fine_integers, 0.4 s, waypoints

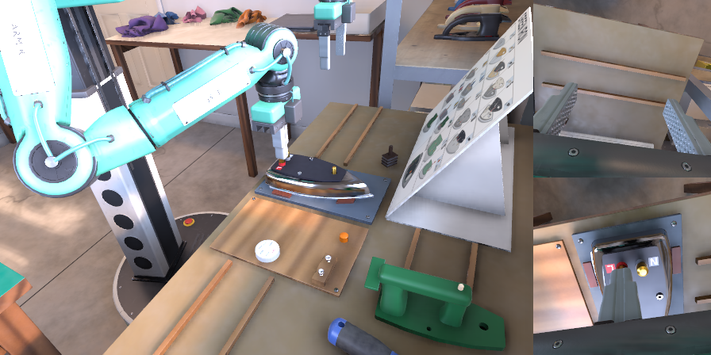R 416 -196 877, 1 -1 -100, 35 94 0, 0. L 514 45 987, -1 0 -100, 33 94 0, 91. Base. Camera 528 -794 1254, -20 79 -58, 98 17 -11
41554,-19570,87683,5532,30847,-71,0,51368,4486,98742,-5214,-30909,-10,9117,0,0,0

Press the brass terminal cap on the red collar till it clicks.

41565,-19582,87288,5550,30940,-98,0,51589,4427,98651,-5213,-30884,-23,9117,1,4,1
